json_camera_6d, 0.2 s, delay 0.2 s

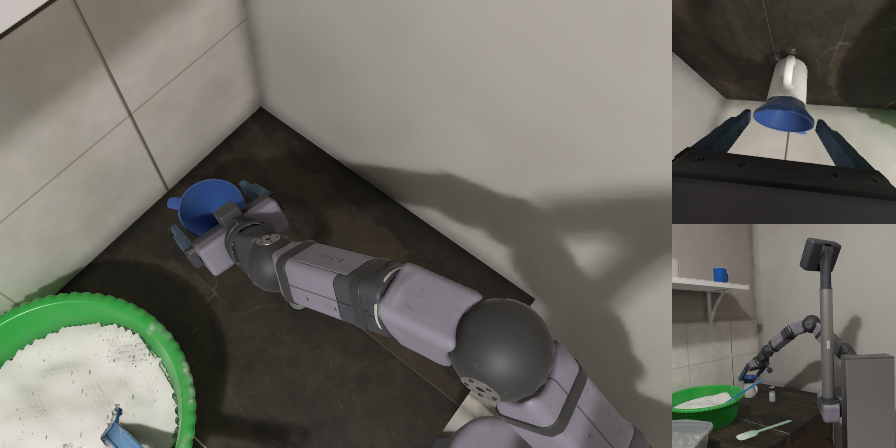R -201 -22 964, -46 -26 85, -79 56 -25, 121. Camera 985, 1 -44 -90
{"arm": {"position": [-0.201, -0.022, 0.964], "rotation": [0.411, 0.787, 0.460, -0.789, 0.560, -0.253], "gripper": 0.121}}

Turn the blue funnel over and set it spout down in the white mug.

{"arm": {"position": [-0.182, -0.015, 0.925], "rotation": [0.411, 0.787, 0.460, -0.789, 0.560, -0.253], "gripper": 0.121}}
